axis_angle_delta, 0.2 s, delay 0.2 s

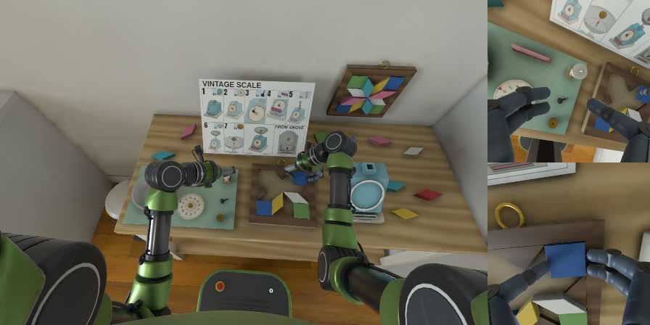R 522 -185 831, 1 0 -100, -1 -100 0, 48, tips 0 -33 129, 12 32 131, -12 32 131. L 442 124 941, 37 -10 -92, 25 -95 20, 48, tips 0 33 130, 12 -32 131, -12 -32 131. Base. Camera 100 5 1621, 51 4 -86, 7 -100 0

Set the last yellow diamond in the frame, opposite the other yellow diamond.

right position: -0.7 -2.3 2.9; rotation: 0.10 -0.76 -0.65 12.9; gripper: 4.0; thumb: 0.0 0.4 0.0; index: 0.0 -0.5 0.0; middle: 0.0 -0.4 0.0
left position: 0.0 0.0 0.0; gripper: 4.8; thumb: 0.0 0.0 0.0; index: 0.0 0.0 0.0; middle: 0.0 0.0 0.0
base: 0.0 0.0 0.0
